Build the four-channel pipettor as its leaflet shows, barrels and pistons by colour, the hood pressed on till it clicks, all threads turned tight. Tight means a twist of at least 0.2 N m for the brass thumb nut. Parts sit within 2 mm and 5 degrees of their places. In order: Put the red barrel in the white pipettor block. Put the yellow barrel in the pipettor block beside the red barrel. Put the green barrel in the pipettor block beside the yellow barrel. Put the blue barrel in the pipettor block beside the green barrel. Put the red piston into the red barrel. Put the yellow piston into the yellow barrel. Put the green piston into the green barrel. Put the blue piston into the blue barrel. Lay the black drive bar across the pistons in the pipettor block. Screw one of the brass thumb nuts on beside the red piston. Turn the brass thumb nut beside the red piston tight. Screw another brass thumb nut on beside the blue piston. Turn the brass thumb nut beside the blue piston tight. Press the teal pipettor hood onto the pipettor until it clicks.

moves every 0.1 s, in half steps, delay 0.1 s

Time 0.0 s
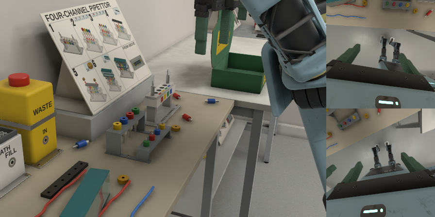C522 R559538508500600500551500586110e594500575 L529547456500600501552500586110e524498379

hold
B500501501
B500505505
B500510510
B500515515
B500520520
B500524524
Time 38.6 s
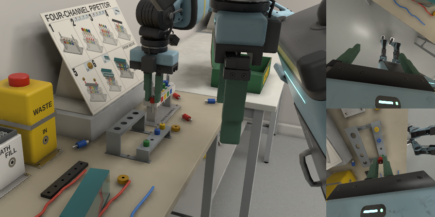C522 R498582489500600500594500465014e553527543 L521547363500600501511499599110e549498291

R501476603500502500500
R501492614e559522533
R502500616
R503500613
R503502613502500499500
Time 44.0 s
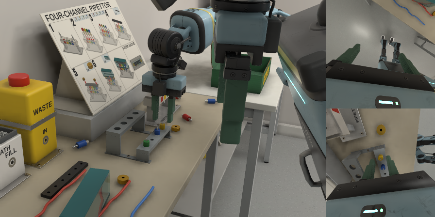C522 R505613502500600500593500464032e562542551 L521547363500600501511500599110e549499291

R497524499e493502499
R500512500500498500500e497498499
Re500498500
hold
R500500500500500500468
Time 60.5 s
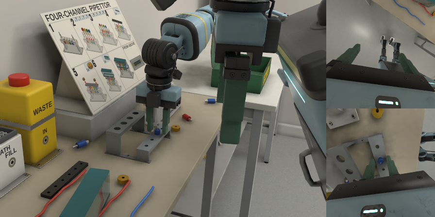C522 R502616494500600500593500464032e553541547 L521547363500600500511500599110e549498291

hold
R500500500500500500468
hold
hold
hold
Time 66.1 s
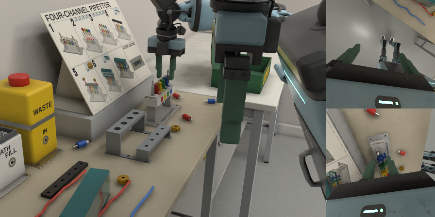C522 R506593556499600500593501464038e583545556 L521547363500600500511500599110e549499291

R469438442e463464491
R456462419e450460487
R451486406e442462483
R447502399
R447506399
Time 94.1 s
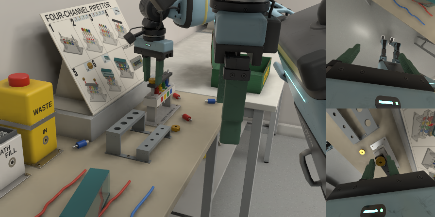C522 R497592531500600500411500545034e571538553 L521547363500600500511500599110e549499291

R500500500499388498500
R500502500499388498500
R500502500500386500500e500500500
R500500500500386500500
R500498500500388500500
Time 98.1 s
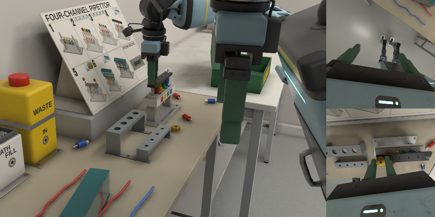C522 R497592531500600500540500592024e570541554 L521547363500600500511500599110e549498291

R499500498501612502500
R499500498501612502500
R499500498501612502500
R499500498501614502500e502496499
R499500498501614502500
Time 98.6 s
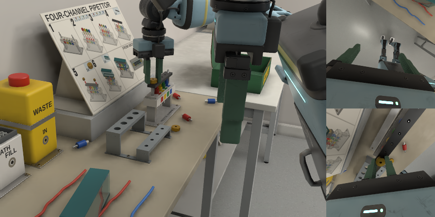C522 R497592531500600500597500523024e571540554 L521547363500600500511500599110e549498291

R499500498501614502500
R499500498501614502500
R497500499501612502500e499492498
R497500499501612502500
R497500499503612501500
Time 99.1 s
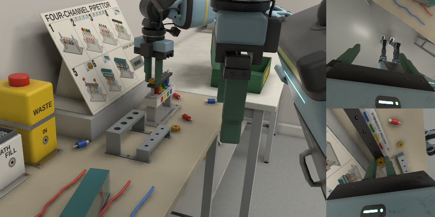C522 R497592531501600499568499427024e571539554 L522547363500600501511500599110e549498291

R497500499503612501500
R497500499503614503500
R497500499503614503500e502494499
R497498499503614501500
R497498499503612501500
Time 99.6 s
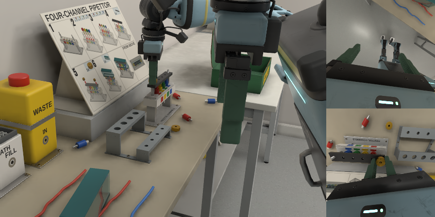C522 R497592531500600499472500404024e571539554 L521547363500600500511500599110e549499291

R498498501503614501500
R498498501503612501500e499492498
R498498501503612501500
R498498501503612501500
R498498501503614501500
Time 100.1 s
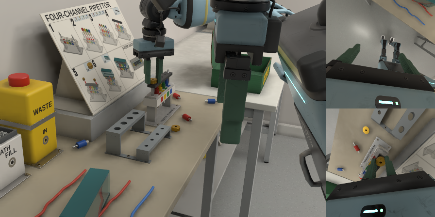C522 R497592531500600499403500476024e571539553 L521547363500600500511500599110e549499291

R498498501503614501500e499492498
R498498501503612501500
R498498501503614501500
R498498501501590502500
R500498500500544500500
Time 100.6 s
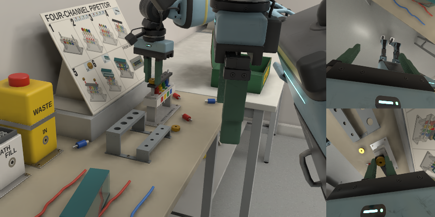C522 R497592531500600500430500571024e571538553 L521547363500600500511500599110e549499291

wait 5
R500496500
hold
hold
R500496500500500500510
hold
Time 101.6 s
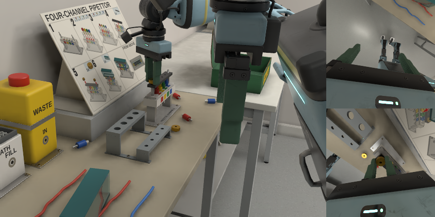C522 R497592531500600500437500578025e571538553 L521547363500600500511500599110e549499291

hold
hold
R500502500500476500500
R500502500500432500500
R500500500500398500500e500500500
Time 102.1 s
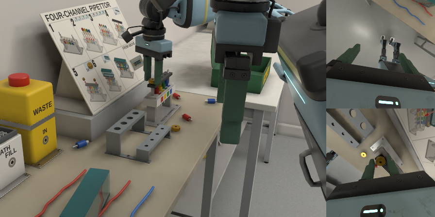C522 R497592531500600500421500562034e571539553 L521547363500600500511500599110e549499291

R500500500499388498500
R500500500499388498500
R500502500499388498500e500500500
R500500500498386501500
R500500500498388501500
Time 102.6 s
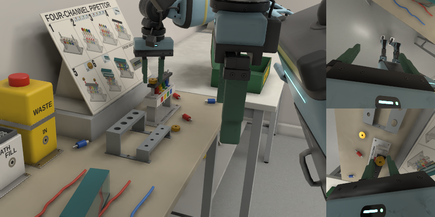C522 R497592531500600500407500463034e571539553 L521547363500600501511500599110e549498291

R500500500500388500500
R500500500500388500500e499494498
R500500500499386498500
R500498500499388498500
R500500500499388498500
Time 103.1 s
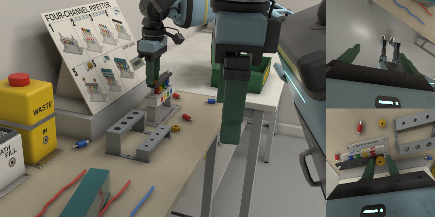C522 R497592531500600500484500401034e570539553 L521547363500600501511500599110e549498291

R500500500500386500500
R500500500498388501500e503502501
R500500500499388498500
R500500500499386498500
R500502500499388498500e500502500
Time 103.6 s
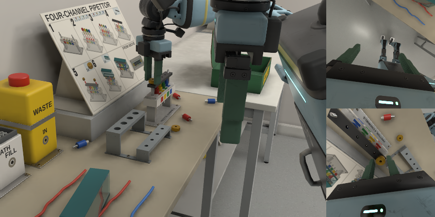C522 R497592531500600500577500437034e570540554 L521547363500600501511500599110e549498291

R501500502498388501500
R500500500498386501500
R500500500499386498500e502496499
R500500500499388498500
R500498500500388500500
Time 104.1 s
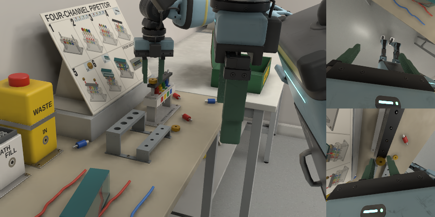C522 R497592531500600500594500535034e570540554 L521547363500600500511500599110e549499291

R500500500500386500500
R500500500499410498500
R500500500499456498500
hold
hold
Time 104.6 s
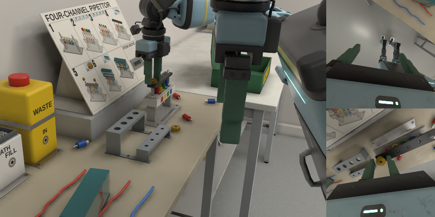C522 R497592531500600500556500583034e570541554 L521547363500600500511500599110e549499291

hold
hold
hold
R500502500
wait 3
R500500500500500500466
hold
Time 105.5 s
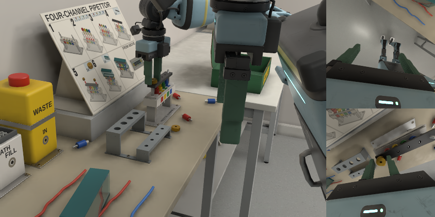C522 R497592531500600500557500582025e570541554 L521547363500600500511500599110e549499291

hold
hold
R499500498501526502500e502494499
R499500498501570502500
R499500498500600500500
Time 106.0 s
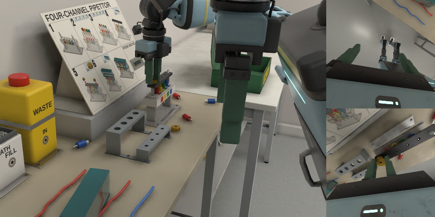C522 R497592531500600500580500560024e571540554 L521547363500600500511500599110e549499291

R499500498500610500500
R499500498501614502500e502494499
R499500498501614502500
R497500499501614502500
R497500499501612502500
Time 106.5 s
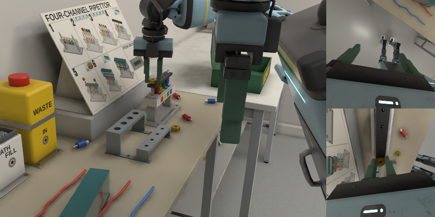C522 R497592531500600500596500471024e570540554 L521547363500600500511500599110e549498291

R497500499501614502500e502494499
R497500499501614502500
R497500499503612501500
R497500499503614501500
R497500499503614501500e502494499
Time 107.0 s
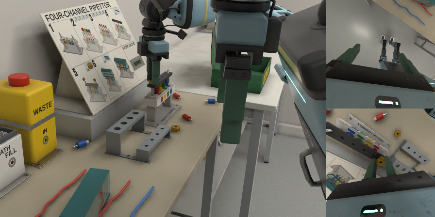C522 R497592531501600499522499403024e570540554 L521547363500600500511500599110e549498291

R497500499503612501500
R497498499503612501500
R497498499503612501500
R497498499503612501500e502494499
R497498499503614501500
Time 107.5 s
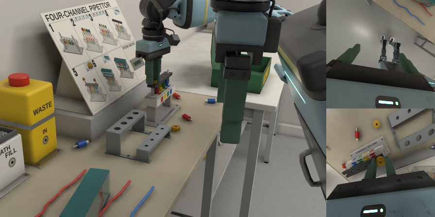C522 R497592531500600499427500431024e571539553 L521547363500600500511500599110e549499291

R497498499503614501500
R498498501503614501500
R498498501503612501500e499492498
R497498499503612501500
R497498499503612501500
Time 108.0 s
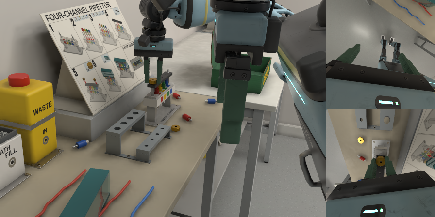C522 R497592531500600500404500528024e571538553 L521547363500600500511500599110e549499291

R498498501501614502500
R498498501501588502500
R498498501501544502500
hold
hold
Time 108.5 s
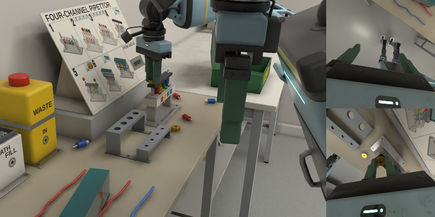C522 R497592531500600500438501578024e571539553 L521547363500600500511500599110e549499291

R497498499501500502510
hold
R500500500
hold
R503500501500492500500
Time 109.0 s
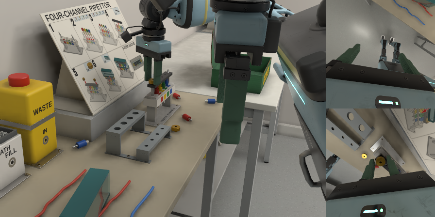C522 R497592531500600500438500578034e571539553 L521547363500600500511500599110e549499291

R500500500499454498500e497496499
R500500500499414498500
R500502500500396500500
R500502500500392500500e500502500
R500498500500390500500
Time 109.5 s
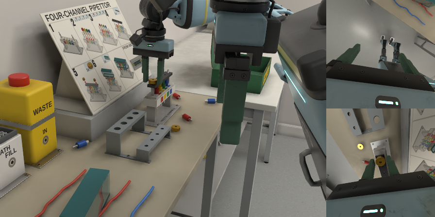C522 R497592531500600500402500518034e571539553 L521547363500600500511500599110e549498291

R500498500499388498500
R500500500499390498500e500500500
R500502500500390500500
R500500500498390501500
R500500500499390498500e500500500
